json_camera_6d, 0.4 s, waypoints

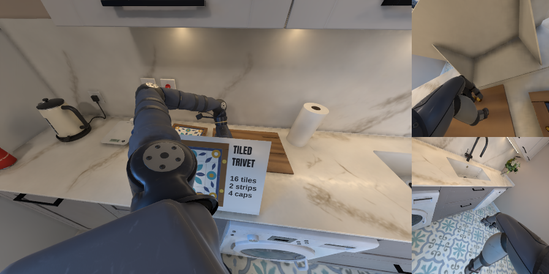R 521 459 -23, 0 73 68, 91 -28 30, 96, tips 15 -12 123, 21 106 124, 4 106 125, -13 107 122, -28 104 102. L 72 70 709, -1 73 68, -24 -66 71, 13, tips 15 -27 125, 15 -67 126, 7 -44 74, -10 -40 66, -21 -39 59. Base. Head 66 43. Camera 598, 0 -73 -68
{"right": {"position": [0.521, 0.459, -0.023], "rotation": [-0.409, -0.623, 0.667, 0.913, -0.279, 0.298], "gripper": 0.096, "thumb": [0.015, -0.012, 0.123], "index": [0.021, 0.106, 0.124], "middle": [0.004, 0.106, 0.125], "ring": [-0.013, 0.107, 0.122], "little": [-0.028, 0.104, 0.102]}, "left": {"position": [0.072, 0.070, 0.709], "rotation": [-0.970, 0.160, -0.181, -0.242, -0.663, 0.708], "gripper": 0.013, "thumb": [0.015, -0.027, 0.125], "index": [0.015, -0.067, 0.126], "middle": [0.007, -0.044, 0.074], "ring": [-0.010, -0.040, 0.066], "little": [-0.021, -0.039, 0.059]}, "base": [0.000, 0.000, 0.000], "head": [1.150, 0.752]}

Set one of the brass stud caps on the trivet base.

{"right": {"position": [0.521, 0.459, -0.023], "rotation": [-0.409, -0.624, 0.666, 0.913, -0.279, 0.299], "gripper": 0.096, "thumb": [0.015, -0.012, 0.123], "index": [0.021, 0.106, 0.124], "middle": [0.004, 0.106, 0.125], "ring": [-0.013, 0.107, 0.122], "little": [-0.028, 0.104, 0.102]}, "left": {"position": [0.154, 0.094, 0.709], "rotation": [-0.926, 0.253, -0.278, -0.377, -0.632, 0.678], "gripper": 0.013, "thumb": [0.016, -0.027, 0.125], "index": [0.015, -0.067, 0.126], "middle": [0.007, -0.043, 0.074], "ring": [-0.010, -0.040, 0.066], "little": [-0.021, -0.039, 0.059]}, "base": [0.000, 0.000, 0.000], "head": [1.150, 0.752]}
